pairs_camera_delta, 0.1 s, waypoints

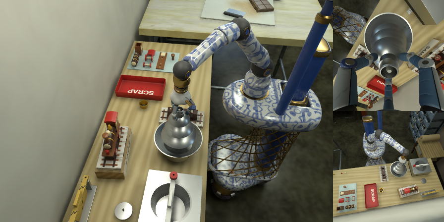R 60 7 1216, -1 66 75, -100 3 -4, 56, tips 0 -36 146, 31 18 146, -31 18 146. Base. Camera 1212, -1 -67 -74

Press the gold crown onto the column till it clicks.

position x=+0 y=-10 z=-11 grip=+12 thumb thumb_x=+0 thumb_y=-8 thumb_z=+0 index index_x=+7 index_y=+3 index_z=+0 middle middle_x=-7 middle_y=+4 middle_z=+0 | base forward=+0 left=+0 turn_left=+0.0
